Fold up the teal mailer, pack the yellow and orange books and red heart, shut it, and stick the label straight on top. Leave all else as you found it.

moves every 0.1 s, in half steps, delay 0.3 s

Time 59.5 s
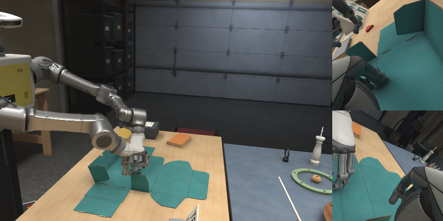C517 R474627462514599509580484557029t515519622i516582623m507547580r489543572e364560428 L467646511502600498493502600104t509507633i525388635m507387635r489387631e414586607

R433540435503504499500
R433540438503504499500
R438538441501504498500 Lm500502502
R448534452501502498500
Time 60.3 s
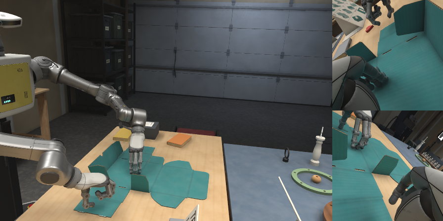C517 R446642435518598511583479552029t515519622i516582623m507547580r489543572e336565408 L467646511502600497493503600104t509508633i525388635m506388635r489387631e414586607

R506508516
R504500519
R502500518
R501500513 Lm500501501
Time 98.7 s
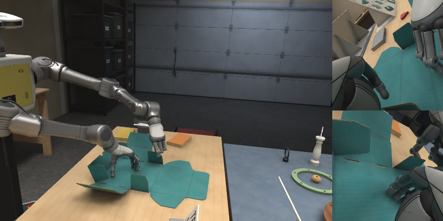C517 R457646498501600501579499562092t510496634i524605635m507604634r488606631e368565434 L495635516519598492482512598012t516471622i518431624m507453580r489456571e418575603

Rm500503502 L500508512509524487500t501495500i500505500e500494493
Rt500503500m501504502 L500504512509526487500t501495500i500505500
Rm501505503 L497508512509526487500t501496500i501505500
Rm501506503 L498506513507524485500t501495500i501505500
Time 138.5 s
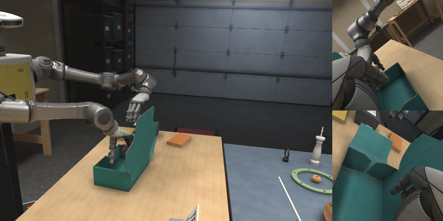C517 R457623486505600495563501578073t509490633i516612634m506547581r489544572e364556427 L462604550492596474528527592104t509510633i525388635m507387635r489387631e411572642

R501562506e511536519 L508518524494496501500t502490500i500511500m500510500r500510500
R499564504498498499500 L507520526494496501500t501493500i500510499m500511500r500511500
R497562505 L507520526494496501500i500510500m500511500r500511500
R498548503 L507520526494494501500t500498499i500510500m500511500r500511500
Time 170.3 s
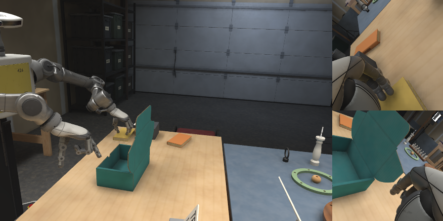C517 R431600437507600503592492539073t509490633i516612634m507547580r489544572e320541400 L439640597504599516402501517040t514477634i525421635m507421635r489421631e379586677

L493498496487500501500t498511500i500489500m500489500r500489500
L494498494489500502500t498511500i500489500m500489500r500489500
L494498494489498502500t498511500i500489500m500489500r500489500
L495498497489498502500t498511500i500489500m500489500r500489500
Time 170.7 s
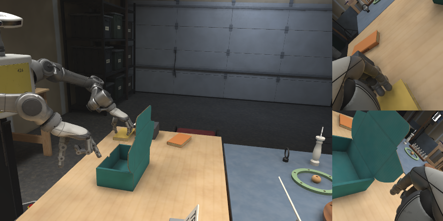C517 R431600437507600503592492539073t509490633i516612634m507547580r489544572e320541400 L439640596502600508401501516063t512489634i525409635m507409635r489409631e377586679

L496498499493500500500t498511500i500489500m500489500r500490500
Lr500493500
hold
hold
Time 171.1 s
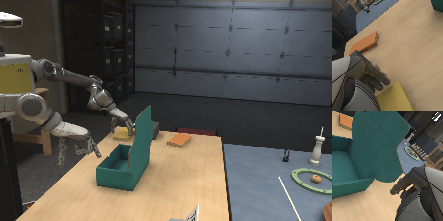C517 R431600437507600503592492539073t509490633i516612634m507547580r489544572e320541400 L438640595501600500401500516092t510503634i525395635m507395635r489394631e375586680

Lr500499500
hold
hold
hold
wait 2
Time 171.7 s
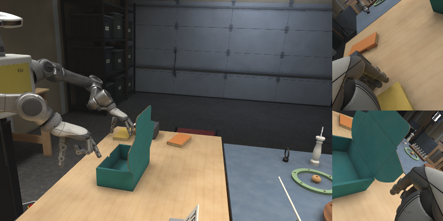C517 R431600437507600503592492539073t509490633i516612634m507547580r489544572e320541400 L438640595501600500401501516102t509508633i525389635m507390635r489389631e374586681

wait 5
L498500499
L498508499
L497516501
L499522502
L499522502
L499520502
L497518501e501506496
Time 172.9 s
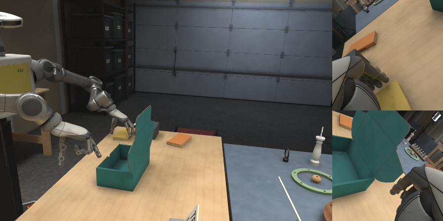C517 R431600437507600503592492539073t509490633i516612634m507547580r489544572e320541400 L438642594501600500401501516102t509508633i525389635m507390635r489389631e374587680

L498512499
hold
L497502501i499501500
Lm500499500
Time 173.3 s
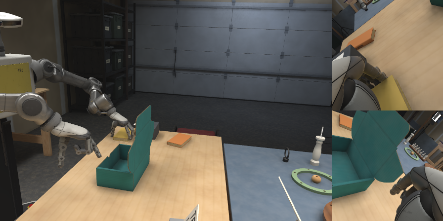C517 R431600437507600503592492539073t509490633i516612634m507547580r489544572e320541400 L438647594501600500401501516103t509508633i525389635m507390635r489389631e373589680

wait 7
Li501501501
Lm500499501
hold
hold
hold
hold
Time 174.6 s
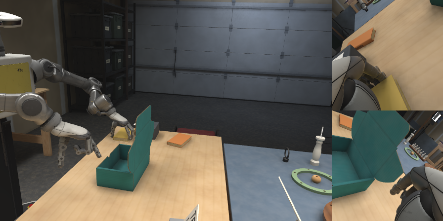C517 R431600437507600503592492539073t509490633i516612634m507547580r489544572e320541400 L438647594502600500401502516102t509508633i525389635m506390635r489389631e373589679

Lm500498500
Li499501500
hold
hold
hold
hold
Lm500498499
Li500499500
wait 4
Li501502501m500499501
Lm500500501
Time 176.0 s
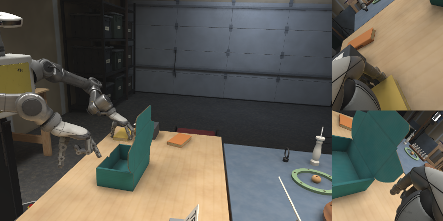C517 R431600437507600503592492539073t509490633i516612634m507547580r489544572e320541400 L438647594501600500401501516104t509508633i525388635m506388635r489389631e373589679

hold
Li500501500
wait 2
Li500498499
Li500497499
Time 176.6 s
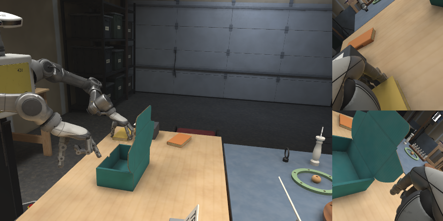C517 R431600437507600503592492539073t509490633i516612634m507547580r489544572e320541400 L438647594502600500401502516102t509508633i525391636m506389635r489389631e373589680

Li500496498
Li499495498
Li499494498
L499500502t501495500i500495498m500503500r500504500
L502500501t501492500m500507500r500507500
L504500501t502489500m500511500r500510500
Lt500501500m500512500r500505500
Lt500489501i500504501m500501500r500499500
Lt501470501i499516504m500502501
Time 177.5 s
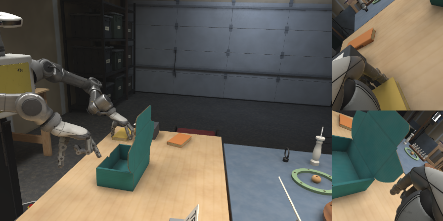C517 R431600437507600503592492539073t509490633i516612634m507547580r489544572e320541400 L438647594502600500401502516097t510504634i524391636m506390635r489392631e373589679

Lt503450495i499525503m500506501
Lt503449494i499525503m500509501r500505501
Lt503450492i499527502m500512499r500507501
Lt503450492i499527502m500511499
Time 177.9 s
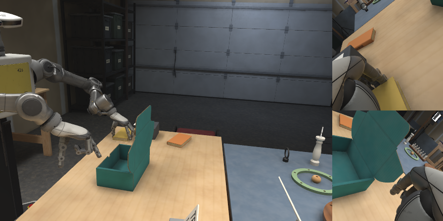C517 R431600437507600503592492539073t509490633i516612634m507547580r489544572e320541400 L438647594501600500401502516090t510501634i524393637m506396635r489395631e374589679

Lt503449492
Lt503449492m500509500
L496494499t503449493i498526502
L492484502t503449492i498526502
L485472486t503449492i498526502
L479466463t503449492
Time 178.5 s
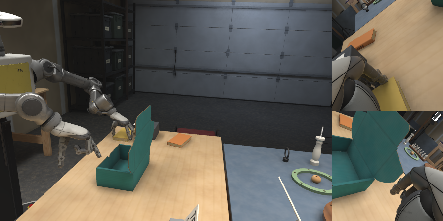C517 R431600437507600503592492539073t509490633i516612634m507547580r489544572e321541400 L439646594502600499401502516087t510500634i525395637m507398636r489397632e373589679

L475460436t503449492
L475456417500502500500t503449492
L483452408t503449492e565526425
L491452404502502501500t503449492i498525502e573520414
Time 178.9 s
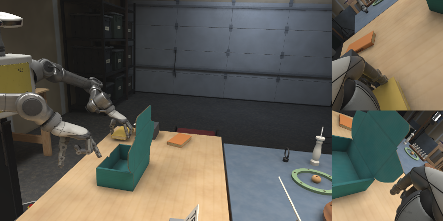C517 R431600437507600503592492539073t509490633i516612634m507547580r489544572e320541400 L436642591501600499401501516087t510500634i525395637m507398636r489397632e375589678

L502454401t503449492i498525502e574516405
L509456401500502500500t503449492i498525502e570512400
L514458402500502500500t503449492e564506398
L518462402t503449492e558500397
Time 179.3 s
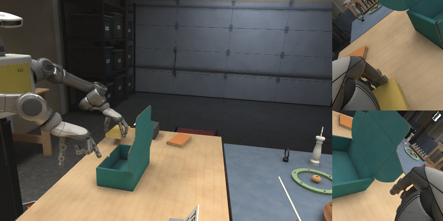C517 R431600437507600503592493539073t509490633i516612634m507547580r489544572e320541400 L433633572501600499401501517087t510500634i525395637m507398636r489397632e387595664

L523466403500502500500t503449492e551494395
L525470402t503449492e545492398
L528474401t503449492e538488398
L528480401499502497500t502449492e532484399
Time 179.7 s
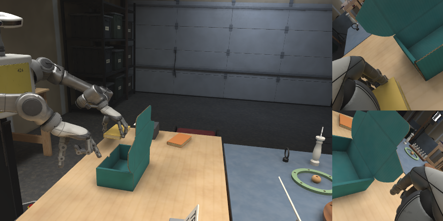C517 R431600437507600503592492539073t509490633i516612634m507547580r489544572e320540400 L436625551501600499402501518087t510500634i525395637m507398636r489397632e401597642

L528482401t502449492
L529484400498502499500t502449492
L529486400t502449492
L528488401499502497500t502449492
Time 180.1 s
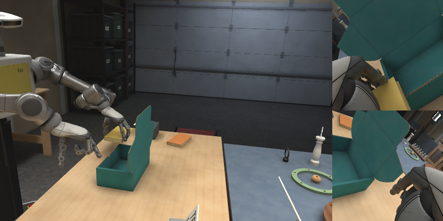C517 R431601437507600503592492539073t509490633i516612634m507547580r489544572e320541400 L442620529500600500402500519087t510500634i525395637m507398636r489397632e409594620

L530490403t502449492e504470405
L528490401t502449492e501466403
L526488412t502449492
L522490426498502499500t502449492
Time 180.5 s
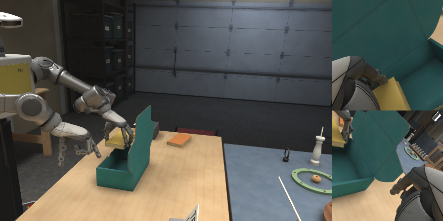C517 R431601437507600503592492539073t509490633i516612634m507547580r489544572e320541400 L448618508500600500402500520087t510500634i525395637m507398636r489397632e413590599

L514492452t502449492
L505494482t502449492
Lt502449492
Lt502449492
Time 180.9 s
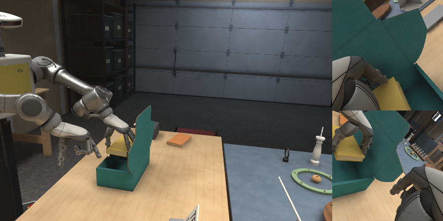C517 R431601437507600503592492539073t509490633i516612634m507547580r489544572e320541400 L454616488500600500402500521087t510500634i525395637m507398636r489397632e412583580

Lt502449492
Lt502449492r501505500
Lt502449492
L499498504t502449492
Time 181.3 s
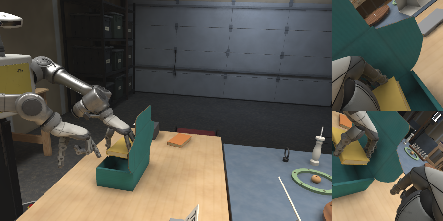C517 R431600437507600503592492539073t509490633i516612634m507547580r489544572e320541400 L455615485500600500402500521087t510500634i525395637m507398636r489397632e412582578

Lt502449492r500505500
L499498504t502449492i498525502
Lt502449492
Lt502449492
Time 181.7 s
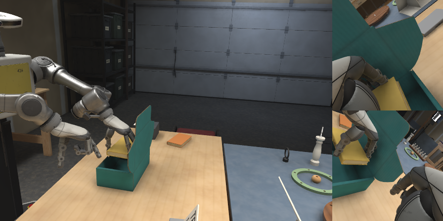C517 R431601437507600503592492539073t509490633i516612634m507547580r489544572e320541400 L455616485500600499402500521087t510500634i525395637m507398636r490397632e412583578

Lt502449492
L498496503t502449492
Lt502449492
Lt502449492
Lt502449492
Lt502449492r500506500
Lt502449492
Lt502449492
Lt502449492r500505500
Lt502449492
Lt502449492
Lt502449492r500504501
Lt502449492
Lt502449492r500505501
Lt502449492m499509499
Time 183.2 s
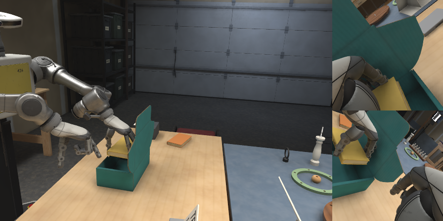C517 R431601437507600503592492539073t509490633i516612634m507547580r489544572e320541400 L455616485500600499402500521087t510500634i525395637m507398636r489397631e412583578

Lt502449492
Lt502449492
Lt502449492
Lt502449492
Lt502449492
Lt501449492
Lt501449492i499524502
Lt501449492i499524502
Lt501449492i499524502
Lt501449492
Lt501449492i498524502
Lt501449492i498524502m500509499
Lt501449492i498524502
Lt501449492
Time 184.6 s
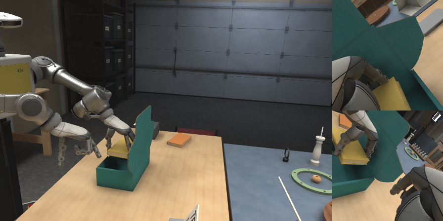C517 R431601437507600503592492539073t509490633i516612634m507547580r489544572e320541400 L455616485500600499402500521087t510500634i525395637m507398636r489397632e412583578

Lt501449492
Lt501449492
Lt501449492
Lt501449492
L498518503t501449492
L498550503t501449492
L499572502t501449492
L499578502t501449492e484532499
L498578503t501449492e484532499
L498576503t501449492e481534497
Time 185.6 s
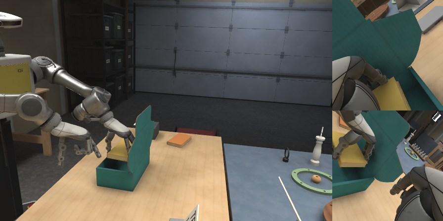C517 R431600437507600503592492539073t509490633i516612634m507547580r489544572e320541400 L455621486500600500402500521087t510500634i525395637m507398636r489397632e411585578

L498562503t501449492e484526495
L498538503t501449492
L498520503t501449492
L498516503t501449492
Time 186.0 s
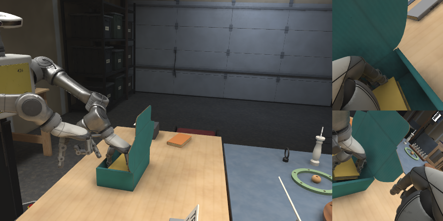C517 R431601437507600503592492539073t509490633i516612634m507547580r489544572e320541400 L455638485500600500402500521087t510500634i525395637m507398636r489397632e407593578

L498512503t501449492
Lt501449492
Lt501449492
L499504502t501449492
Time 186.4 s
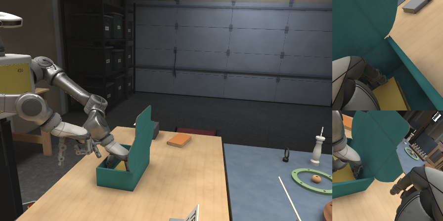C517 R431601437507600503592492539073t509490633i516612634m507547580r489544572e320540400 L455645486500600500402500521087t510500634i525395637m507398635r489397632e406596578

Lt501449492
Lt501448492m500509500
Lt501448492
Lt501448492
Lt500448492
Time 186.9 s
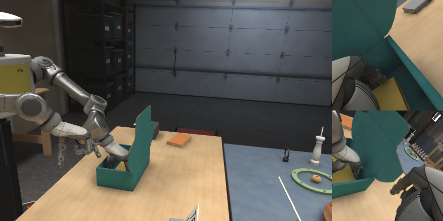C517 R431600437507600503592492539073t509490633i516612634m507547580r489544572e320541400 L455645485502600499402502521087t510500634i525395637m507398636r489397632e405596578

Lt500448492
Lt500448492
Lt500448492
Lt500448492
Lt500448492
Lt500448492i499523502
Lt500448492
Lt500448492
Lt500448492
Lt500448492
Lt500448492
Lt500448492
Lt500448492
Lt500448492
Lt500448492
Lt500448492
Lt500448492
Lt500448492
Lt500448492
Lt500448492
Lt500448492
Lt500448492i498523502
Lt500448492
L499498502500500500500t500448492
Lt500448492
Lt500448492
Lt500448492
L498496503500500500500t500448492
Lt500448492
Lt500448492
Lt500448492
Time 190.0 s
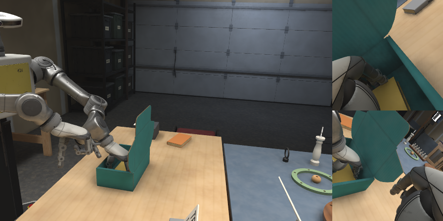C517 R431600437507600503592492539073t509490633i516612634m507547580r489544572e320541400 L455645485502600499402502521087t510500634i525395637m507398636r489397632e405596578

Lt499450493i499520502
R493484507501504498500 L499498502t499476500i499510502m500504500r500502500
R483462515501508496500 Lt500501500i500499500m500499500r500499500
R473436523502514494500
R466416530501518491500 Li500499500m500499500r500499500
R461404534502520489500 Lt500499500m500499500r500499500
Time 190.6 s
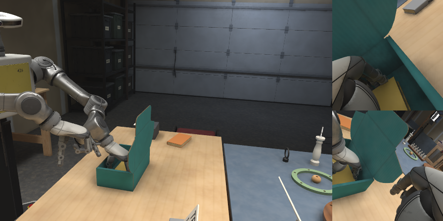C517 R430599437508600503592491537073t509490633i516612634m507547580r489544572e320540400 L455645485502600499402502521088t510501634i525395637m507398636r489397632e405596578

R457400537503522488500 Lt500501500i500501500m500498500r500498500
R458400535505522489500 L498484503501500503500t499505500m500494500r500494500
R460402536504520491500 L498464503t499509499i500497499m500492500r500493500
R465414532503518492500 L498446503t499507499i500495498r500494500
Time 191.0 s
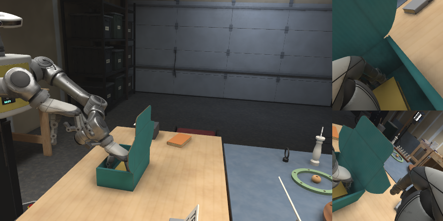C517 R423581443516599503596484524073t509490633i516612634m507547580r489544572e311534399 L455645485502600499402502521092t510502634i525393637m507396636r489395632e405596578

R471432526502514494500 L499434504t500503500i500495499
R482456517501508496500e495482504 L501426503i500496499r499499500
Re501490503 L499424502
R498496503 L495432526500502500500
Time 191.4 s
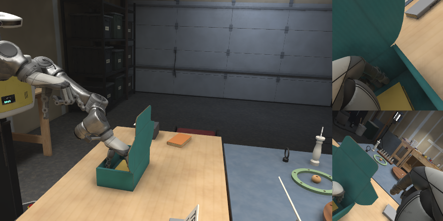C517 R416562450523597502597476510073t509490633i516612634m507547580r489544572e304528399 L455637486501600499402501521104t509511633i525391636m507388636r489388632e407594579

L494442565500504500500e525484561
L494450594502506501500e524488587
L497452603502508501500e519490596
L503452602502508501500e514488592
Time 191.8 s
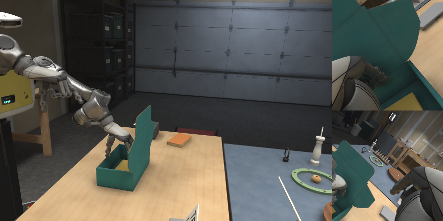C517 R414558451525597502597475507073t509490633i516612634m507547580r489544572e303525399 L455623489501600499402502522104t509510633i525388635m507388636r488387632e410588580

R499498502500502500500 L510452599501508503500e512482589
L516452596501508503500
L523452596502508501500
R498498503 L531452596502508501500
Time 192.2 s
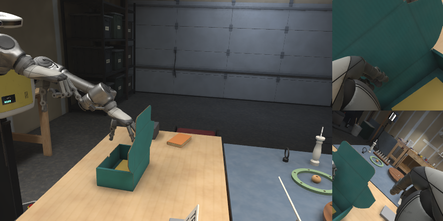C517 R414558451525597502597475507073t509490633i516612634m507547580r489544572e303525399 L455613510502600499404502527104t509510633i525388635m507388636r488387632e414586600

L536450595502508501500
L540452593499508502500
L544452590499508502500e495460571
L549454586500508500500
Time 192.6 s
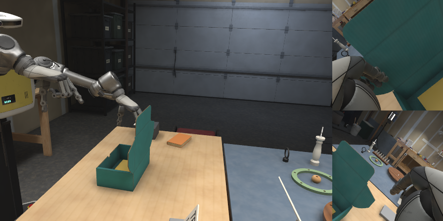C517 R414558451525597502597475507073t509490633i516612634m507547580r489544572e303525399 L460602529501600499406502533104t509510633i525388635m507388636r488387632e415581619

L555452584500508500500
L556456582500508500500
L558454580500506500500
L560454580500506500500
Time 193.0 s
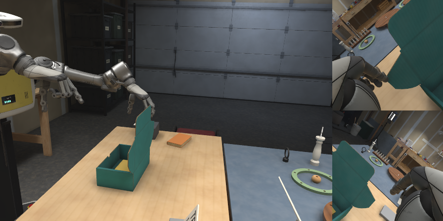C517 R414558451525597502597475507073t509490633i516612634m507547580r489544572e303525399 L470593548501600499408501539104t509510633i525388635m507388636r488387632e414574635

L563454576501508498500
L564456575501508498500
L564456575500506500500
L564456575498506499500
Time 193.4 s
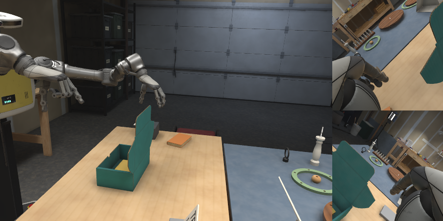C517 R414558451525597502597475507073t509490633i516612634m507547580r489544572e303525399 L484583565500600499410500544104t509510633i525388635m507388636r488387632e412566644

L566456574499508497500
L565456573501508498500
L562456569501506498500
L555462559501504498500
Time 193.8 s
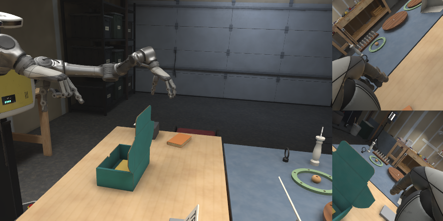C517 R414558451525597502597475507073t509490633i516612634m507547580r489544572e303525399 L498574580500600499413500549104t509510633i525388635m507388636r488387632e412559646

L543468547501504498500
L526480529
L510490514
hold
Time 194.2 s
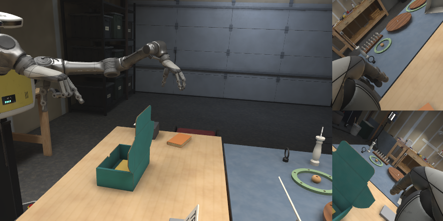C517 R414558451525597502597475507073t509490633i516612634m507547580r489544572e303525399 L511566594499600499415500553104t509510633i525388635m507388636r488387632e415550641

hold
hold
hold
hold
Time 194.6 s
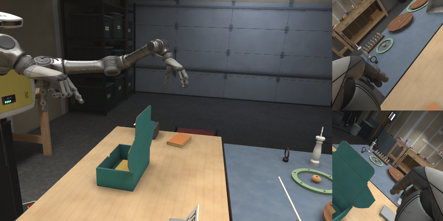C517 R414558451525597502597475507073t509490633i516612634m507547580r489544572e303525399 L514565597500600499416500554104t509510633i525388635m507388636r488387632e416547638

L496498499
L494498498
hold
hold
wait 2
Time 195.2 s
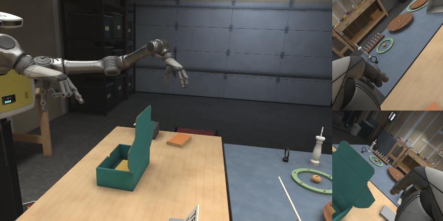C517 R414558451525597502597475507073t509490633i516612634m507547580r489544572e303525399 L513565597500600499416501554104t509510633i525388635m507388636r488387632e416547638

hold
L497498501
B503497502
B512489506
B524479512
B534471517
B538468519
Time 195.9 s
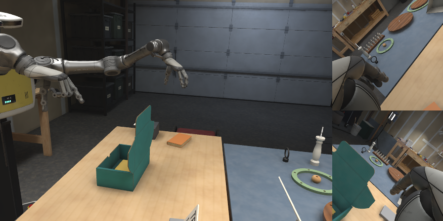C517 R415557451525597502597475507073t509490633i516612634m507547580r489544572e303525399 L513564597500600499416501554104t509510633i525388635m507388636r488387632e416547638

B535470517
B526477513
B514488507
hold
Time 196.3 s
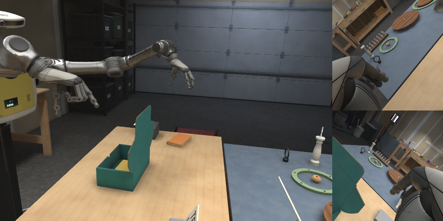C517 R432559441524597503596476512073t509490633i516612634m507547580r489544572e320525386 L523565591500600500413500549104t509510633i525388635m507388636r488387632e422547629

hold
hold
hold
hold
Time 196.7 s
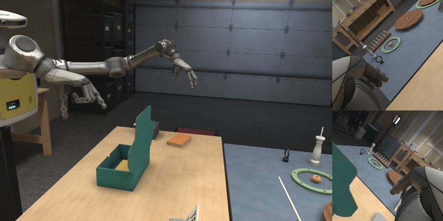C517 R436557439525597503596475514073t509490633i516612634m507547580r489544572e328525379 L524564591500600499412501548104t509510633i525388635m507388636r488387632e424547626

hold
hold
hold
hold
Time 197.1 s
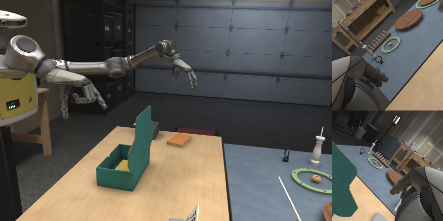C517 R437558438524597504596476513073t509490633i516612634m507547580r489544572e329525379 L525565590500600499412500548104t509510633i525388635m507388636r488387632e425547625

hold
hold
hold
hold
